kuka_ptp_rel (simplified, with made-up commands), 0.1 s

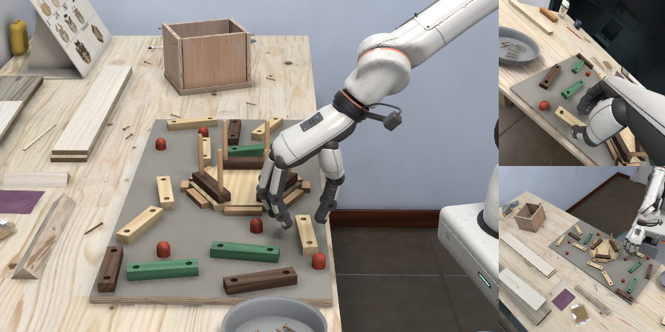R joints -1 -17 140 -15 23 6, 493 17 63, 0 -1 -100, 100 -6 0, 40, tips 21 36 176, 30 97 178, 6 97 178, -18 98 173, -39 101 155. Torso joints 326. Base. Camera 829 1246 736, -18 -89 -42, -98 20 -1

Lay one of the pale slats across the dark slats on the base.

PTP_REL {A1 -0.07, A2 0.03, A3 0.07, A4 -0.13, A5 -0.11, A6 0.24}
GRIP(39.5)
